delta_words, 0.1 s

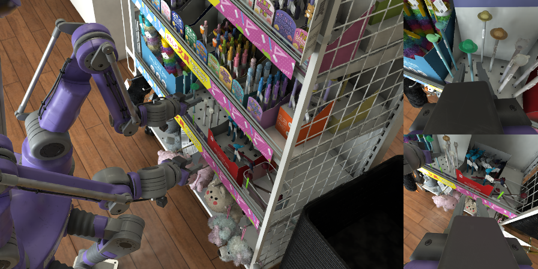R 21 1053 791, 45 58 68, 84 0 -55, 26. L 22 1123 1140, 53 41 74, 81 0 -58, 26. Camera 1723, 3 76 65, 100 -4 0

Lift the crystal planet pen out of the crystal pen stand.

L right 0 tipaway 0 close 26
